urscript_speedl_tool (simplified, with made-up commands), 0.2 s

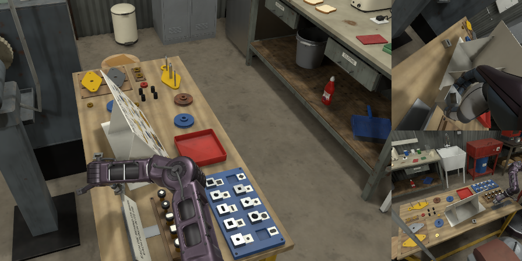R -244 902 784, 28 96 8, -24 -1 97, 31, tips 13 18 104, 20 61 105, 6 61 105, -8 33 49, -18 33 44. Base. Camera 1843, 0 65 76, 100 -1 0

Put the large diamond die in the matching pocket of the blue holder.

speedl(in_tool([-0.229, 0.014, 0.040, -0.06, 0.04, -0.02]), a=5)
rq_move(204)
set_thumb([0.000, 0.000, 0.000])
set_index([0.000, 0.000, 0.000])
set_middle([0.000, 0.000, 0.000])
set_ring([0.000, 0.000, 0.000])
set_little([-0.001, 0.005, -0.003])
set_base([0.000, 0.000, 0.00])
